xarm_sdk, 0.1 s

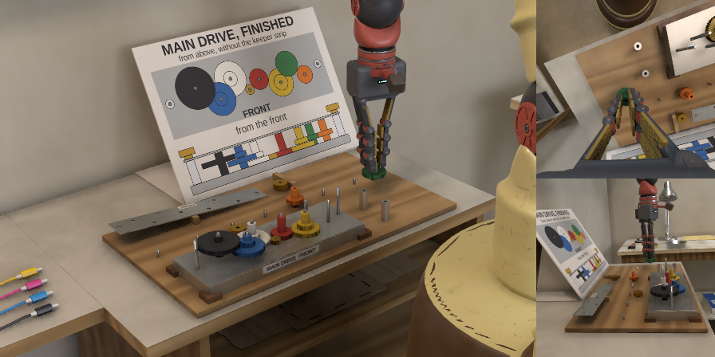R 495 -383 84, 0 0 -100, 57 82 0, 11. Camera -222 885 732, 54 -72 -43, -81 -59 -3
arm.set_servo_cartesian([495.2, -383.3, 83.6, -179.9, 0.2, 145.5])
arm.set_gripper_position(72)

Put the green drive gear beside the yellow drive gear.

arm.set_servo_cartesian([496.0, -371.3, 124.3, -180.1, -0.1, 141.6])
arm.set_gripper_position(2)
